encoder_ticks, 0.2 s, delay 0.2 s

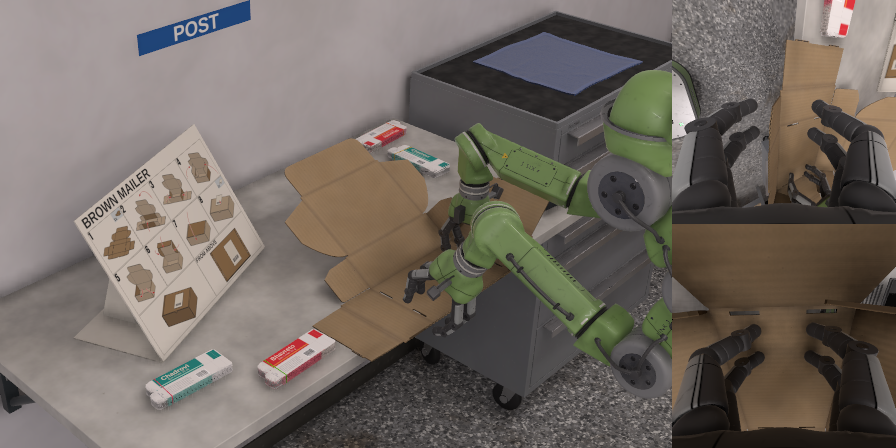R joints -13 11 41 49 135 126 -31, 557 -83 18, 0 0 -100, -100 0 0, 50, tips 18 -33 147, 18 33 147, -18 33 147, -18 -33 147. L joints 1 -48 56 108 148 105 -32, 428 204 97, 50 0 -87, 87 4 50, 60, tips 19 38 147, 18 -38 146, -18 -38 147, -18 38 147. Torso joints 749. Base. Camera -488 1392 1161, 60 -62 -51, -72 -70 0
1896,2169,2518,2608,3589,3485,1691,50,18,-33,147,18,33,147,-18,33,147,-18,-33,147,2065,1505,2683,3281,3728,3239,1682,60,19,38,147,18,-38,146,-18,-38,147,-18,38,147,749,0,0,2048

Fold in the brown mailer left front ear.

1897,2170,2506,2608,3598,3469,1702,46,18,-33,147,18,30,147,-18,30,147,-18,-38,148,2073,1615,2626,3173,3776,3154,1688,60,19,38,147,18,-38,147,-18,-38,147,-18,38,146,749,0,0,2048
